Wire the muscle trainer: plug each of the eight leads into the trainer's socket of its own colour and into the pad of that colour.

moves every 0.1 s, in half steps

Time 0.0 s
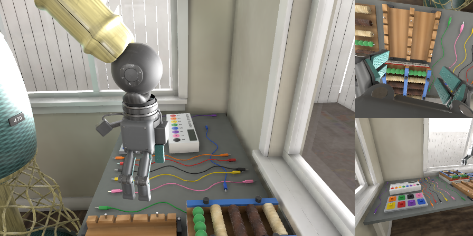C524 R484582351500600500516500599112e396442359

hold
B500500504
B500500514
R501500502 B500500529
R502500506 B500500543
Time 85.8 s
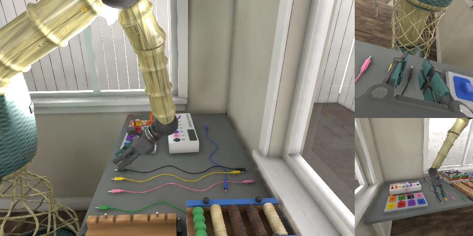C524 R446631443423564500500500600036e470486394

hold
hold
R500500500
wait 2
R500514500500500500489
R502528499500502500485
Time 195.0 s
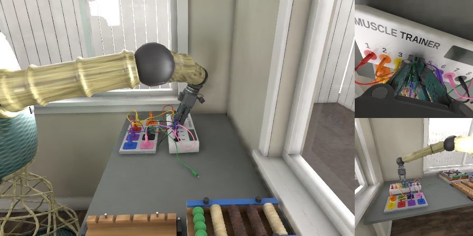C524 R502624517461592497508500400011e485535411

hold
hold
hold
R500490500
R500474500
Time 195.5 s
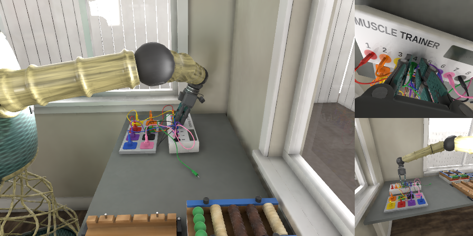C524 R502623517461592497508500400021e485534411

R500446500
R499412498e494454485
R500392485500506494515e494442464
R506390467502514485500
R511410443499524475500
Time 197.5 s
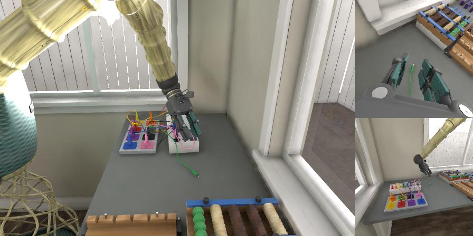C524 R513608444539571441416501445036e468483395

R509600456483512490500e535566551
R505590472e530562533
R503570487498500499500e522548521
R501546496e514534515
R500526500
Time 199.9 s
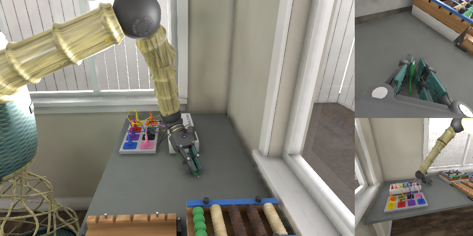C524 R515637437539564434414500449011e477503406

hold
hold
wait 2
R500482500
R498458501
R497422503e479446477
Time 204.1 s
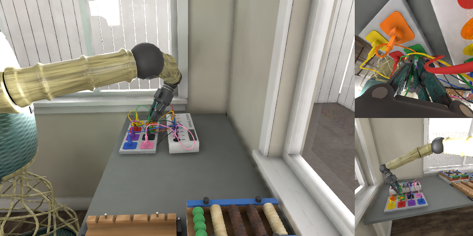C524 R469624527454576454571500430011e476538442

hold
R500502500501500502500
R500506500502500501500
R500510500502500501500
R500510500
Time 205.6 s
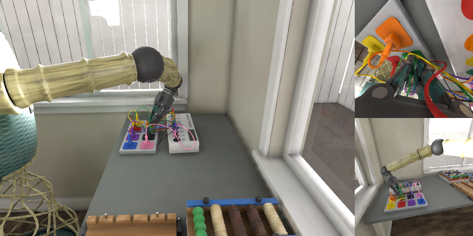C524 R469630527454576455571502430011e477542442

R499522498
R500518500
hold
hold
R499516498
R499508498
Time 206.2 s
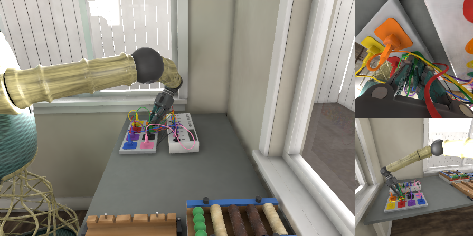C524 R469630527453576454571501430011e476542443

R499500498502500499500e504498491
R500498500e503502495
Re501500496
hold
hold
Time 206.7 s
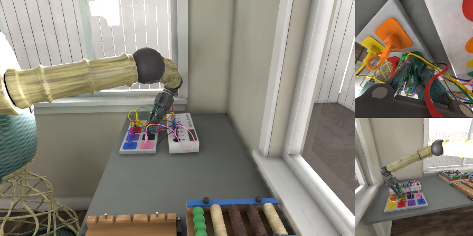C524 R469630527453576455571502430011e477542442

R500498500498500501510
hold
hold
R498500501500498500500
R498490501
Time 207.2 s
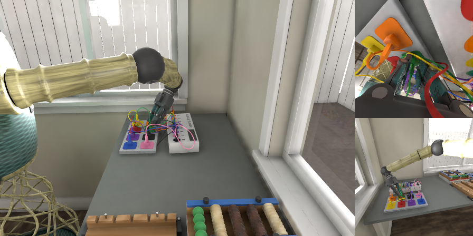C524 R469630527454576455571502430021e477542442

R500474500499500498500
R504444499499502496500
R512410497e500450485
R524388496503500495540e501438479
R536382494507500494540e500432469
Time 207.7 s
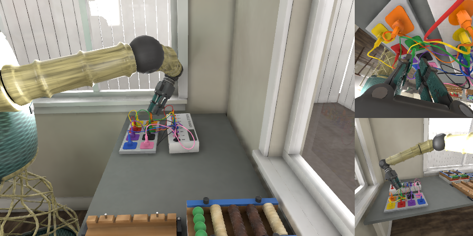C524 R472611526456578455571500430021e477531439

R550386493511500489540e500430461
R563396489518500483540
R579412485525500477540
R593436483531500471540
R602462480534500466538
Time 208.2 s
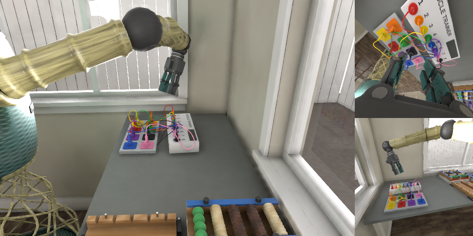C524 R491586523472592472571501430057e477512424

R606484479536500463500e512474414
R600500479532500466500e513492418
R586512481528500472500e512502430
R561518488519500480500
R536520494511500489500
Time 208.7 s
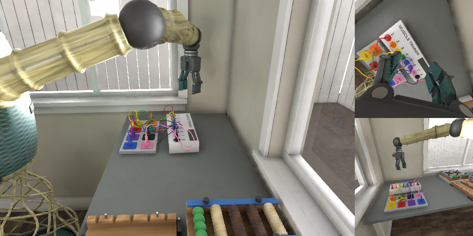C524 R515585518498600498571500430071e480510406

R516518498
hold
hold
hold
hold
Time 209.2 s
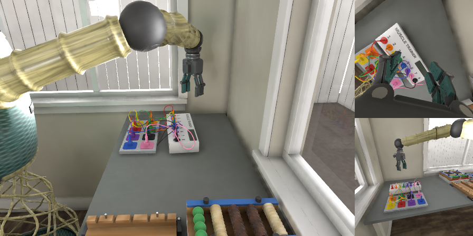C524 R518588517500600500571500430071e480510404

R501500502
hold
hold
hold
hold
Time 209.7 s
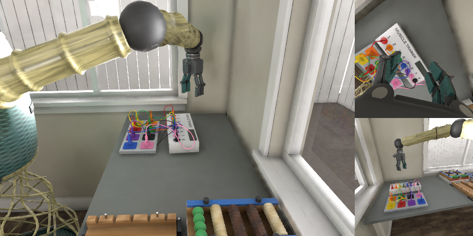C524 R518588518500600500571500430071e480511405

hold
hold
hold
hold
hold
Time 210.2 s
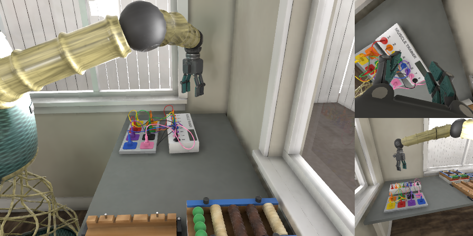C524 R518588518500600500571500430071e480511405

done
